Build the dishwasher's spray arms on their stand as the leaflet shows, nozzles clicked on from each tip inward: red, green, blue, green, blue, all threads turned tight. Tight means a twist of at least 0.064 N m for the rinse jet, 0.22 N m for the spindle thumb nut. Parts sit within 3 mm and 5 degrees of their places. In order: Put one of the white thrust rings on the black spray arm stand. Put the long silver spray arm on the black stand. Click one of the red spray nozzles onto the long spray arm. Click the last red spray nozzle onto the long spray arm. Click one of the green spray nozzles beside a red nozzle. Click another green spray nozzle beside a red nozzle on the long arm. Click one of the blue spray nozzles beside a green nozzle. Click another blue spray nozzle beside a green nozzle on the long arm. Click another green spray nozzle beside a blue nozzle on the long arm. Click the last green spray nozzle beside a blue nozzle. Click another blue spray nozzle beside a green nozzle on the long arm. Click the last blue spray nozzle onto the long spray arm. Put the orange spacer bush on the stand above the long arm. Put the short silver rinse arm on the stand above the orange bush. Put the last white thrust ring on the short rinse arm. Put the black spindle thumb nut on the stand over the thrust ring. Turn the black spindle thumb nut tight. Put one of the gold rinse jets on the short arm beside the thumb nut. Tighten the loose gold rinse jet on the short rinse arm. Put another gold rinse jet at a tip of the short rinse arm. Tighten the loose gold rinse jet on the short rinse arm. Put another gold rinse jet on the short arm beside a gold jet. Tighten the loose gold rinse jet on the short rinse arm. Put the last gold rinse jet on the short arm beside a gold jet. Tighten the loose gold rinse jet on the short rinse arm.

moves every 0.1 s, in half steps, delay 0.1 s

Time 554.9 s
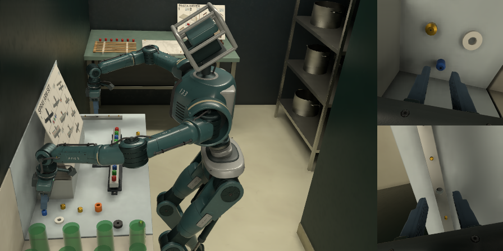C530 R395744703500600500513500401040e462676734 L385744523483599498514500401031e468676513

hold
L496522499
L491542496
L491548496
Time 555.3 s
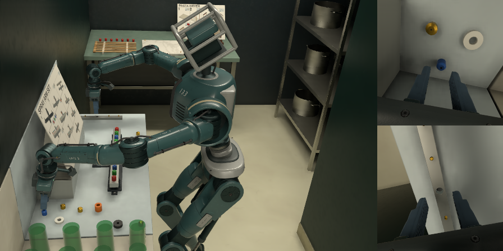C530 R395744703500600500513500401040e462676734 L385747523483599498513500401031e466679515

L490538498
L496522499
hold
hold
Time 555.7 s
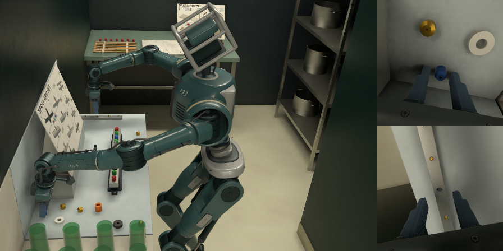C530 R395744703500600500513500401040e462676734 L383753523483599498513500401031e465682517

hold
L500500500500500500469
hold
hold
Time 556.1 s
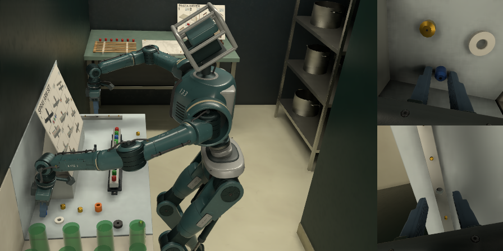C530 R395744703500600500513500401040e462676734 L383753523483599498513500401018e465682517

hold
hold
hold
L506486499
L516458501
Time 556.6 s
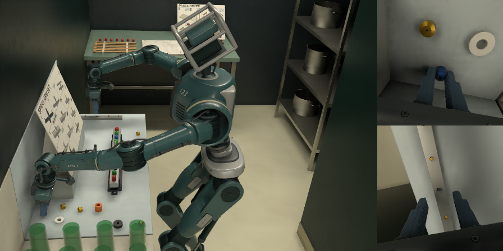C530 R395744703500600500513500401040e462676734 L384753523483599498513500401016e466681516

L537434509500504500500e533452456
L560420524500512500500
L578420540502518500500
L584424551502520498500
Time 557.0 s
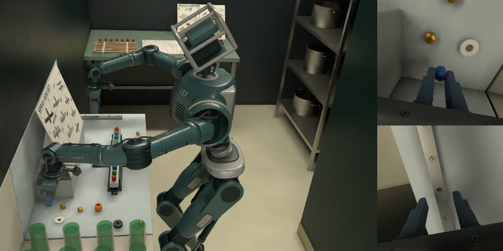C530 R395744703500600500513500401040e462676734 L393739526482598498507500400016e476671505

L584430561500524498500
L580434569500528498500e535468476
L576440578500530498500e525468487
L572448588500532498500e511476496
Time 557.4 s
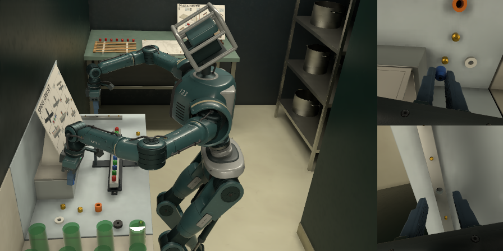C530 R395743703500600500513500401040e461675734 L411724540482598502489500401016e484664499

L569456595500532498500e499478506
L562462602500532498500e485476515
L554470610500534498500e468478528
L547478615500534498500e455478540
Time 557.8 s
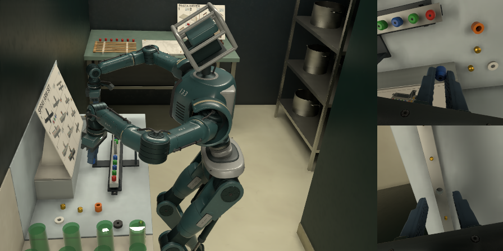C530 R395744703500600500513500401040e461676734 L425714561483598506465499406016e482659502

L540488618502532498500e447484551
L531496620502530500500e441486564
L521508622502530500500e436488575
L513520621500528500500
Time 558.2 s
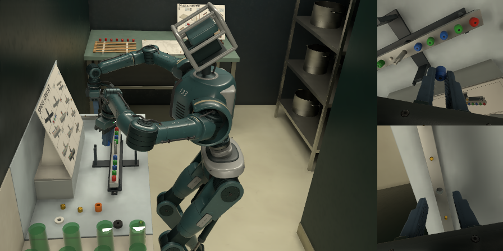C530 R395744703500600500513500401040e461676734 L433713587485598509444500417016e469656516

L506536615500524500500
L499554610502520500500
L493564588502514500500
L493568556502508500500
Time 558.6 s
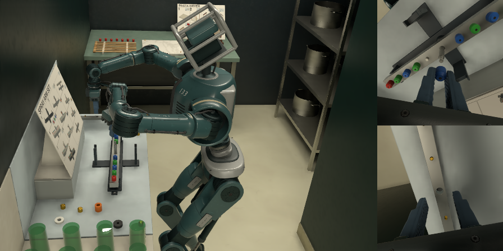C530 R395744703500600500513500401040e461676734 L434722612488599511431500428016e457661535

L495552527e487522526
L498526508
hold
hold
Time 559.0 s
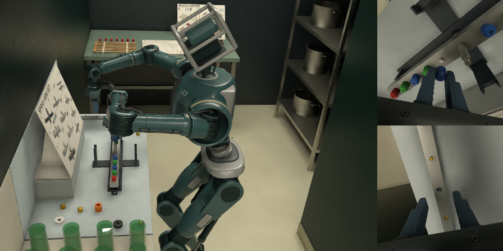C530 R395744703500600500513500401040e462676734 L433731617488598512429500429016e455664538

hold
L498512500498500500500
L500524498
L500528498498500500500
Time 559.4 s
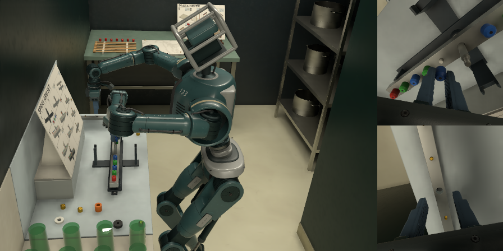C530 R395744703500600500513500401040e462676734 L433732617488599512429500429016e454665539

L500526500
L500522500
L500518500
L500516500
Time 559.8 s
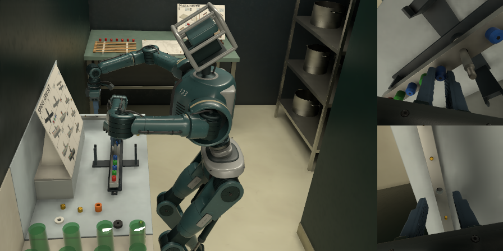C530 R395744703500600500513500401040e462676734 L433738617488599511429499429016e454668539

L500518500
L500518500
L500522500
L500522498
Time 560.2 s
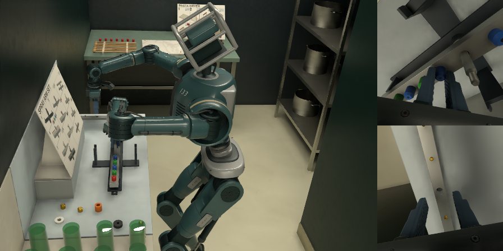C530 R395743703500600500513500401040e462676734 L433739617487599511429499429016e454668539

L500522498
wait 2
L500510498
L500498498
L500496498
hold
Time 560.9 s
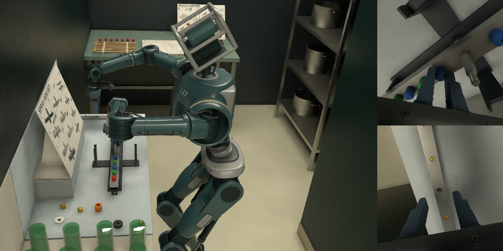C530 R395744703500600500513500401040e462676734 L433739617488599511429499429016e454669539

hold
hold
L500496498500500500523
hold
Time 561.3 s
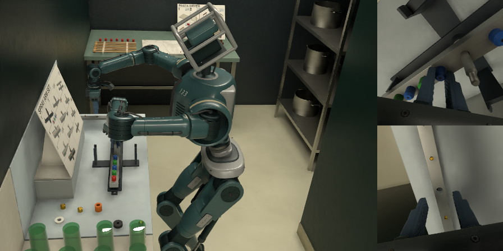C530 R395744703500600500513500401040e462676734 L433739617488599512429500429017e454669539

hold
hold
R500504500 L500494502
R502524500 L500466500
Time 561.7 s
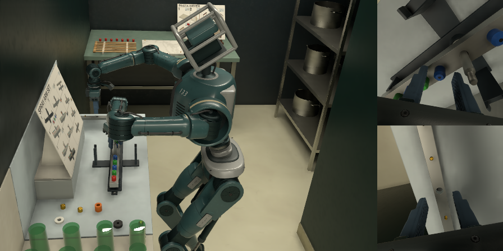C530 R395744703500600500513500401040e462676734 L433739617488599512429499429039e454668539

R502546500500502500500 L500436492e508462489
R502550500 L498422461498502498500e519456467
R502542500500502500500 L497426430496502497500e532458439
R500524500 L497452400495504495500
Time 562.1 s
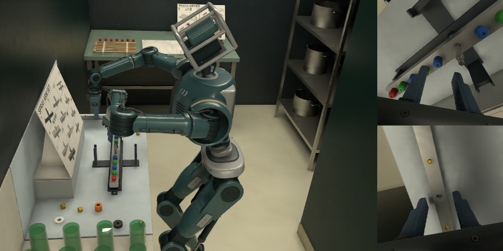C530 R395753704501600500512500401040e461679733 L433725611489599511429499430039e458660531

L497482379495506495500
L497506371495506493500
L497522371493506493500
L496530373493506495500e559518430
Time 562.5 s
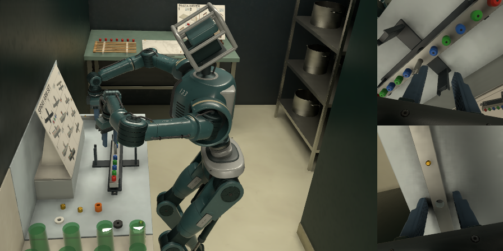C530 R395755703500600500511500401040e461680733 L432722585493599508426500433039e470662512

L498536375493508495500e561514437
L498538375493508495500
L496542377493506495500
L495546379495504495500
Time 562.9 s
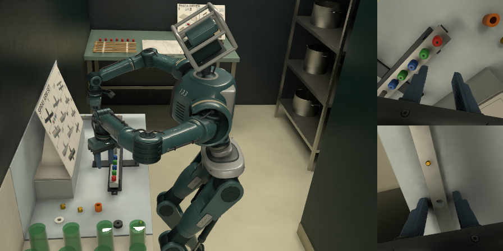C530 R395755704500600500511500401040e461680733 L432729558497600504422500437039e484667499

L496550383495504495500
L499546404e539514477
L498540428496502499500
L497524463
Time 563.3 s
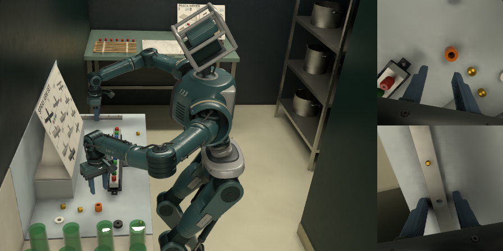C530 R395755703500600500512500401040e461680733 L431740535500600501421501439039e492671493

L498508487
hold
hold
hold
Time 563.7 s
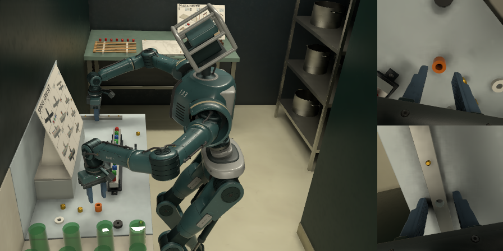C530 R395754703500600500511500401040e461680733 L431742532500600500421500439039e493671493

hold
L502500502
hold
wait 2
L500526502
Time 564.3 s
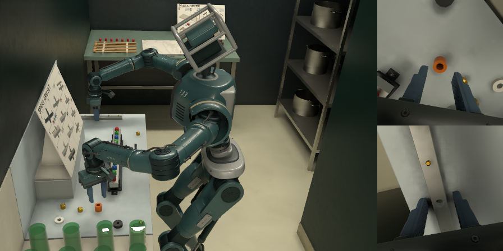C530 R395754703500600500511500401040e461680733 L431742532500600500421500439039e493671493

L500552502
L500558500
L500548500
L500528502
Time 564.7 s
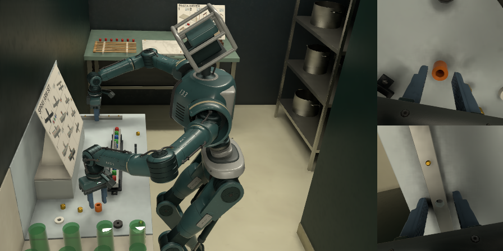C530 R395755703500600500512500401040e461680733 L431752532500600500421500439039e491675494

hold
hold
hold
L500500500500500500460
hold
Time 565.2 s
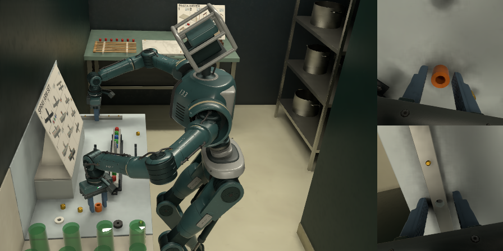C530 R395754703500600500511500401040e461680733 L431754532500600500421500439039e491676494

hold
hold
hold
hold
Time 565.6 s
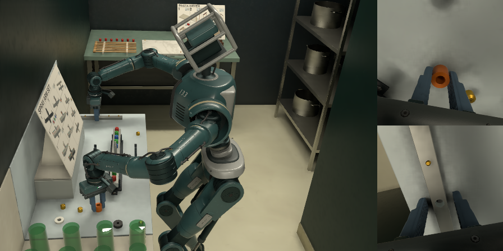C530 R395754703500600500511500401040e461680733 L431754532500600500421500439025e491676494

L501482504
L501452515
L502428539e493472505
L504420574e475464515
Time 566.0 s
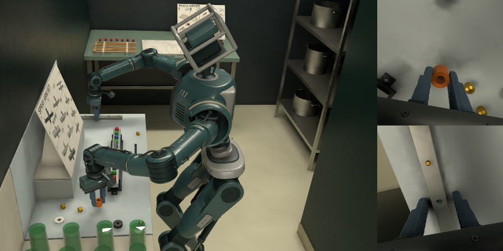C530 R395754703500600500511500401040e461680733 L431745536500600500421500439025e490672494

L503424598500500500500e455464530
L505434609e445468540
L506442613e442472546
L507446618e438470555
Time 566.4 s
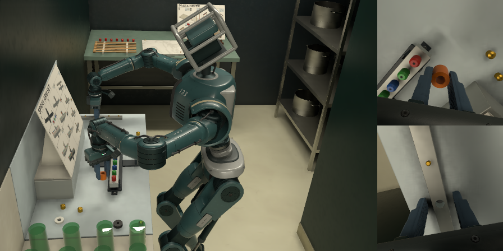C530 R395754704500600500511500401040e461679733 L432730560500600500421500439025e479665502

L507452620e436472565
L505454619e439468574
L507458620
L507460622
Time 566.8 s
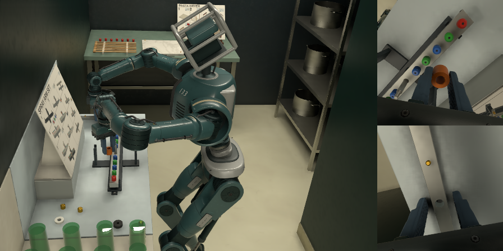C530 R395754704500600500511500401040e460679733 L434720586500600500421500439025e466658519

L505470609
L503486586
R500500500 L504496554e483488546
L502500523e494492519
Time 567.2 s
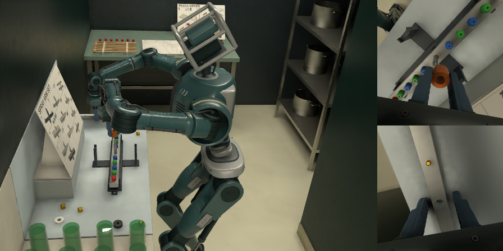C530 R395755704500600500512500401040e460680733 L435715605500600500421500439025e458655534

hold
hold
hold
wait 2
L500500498
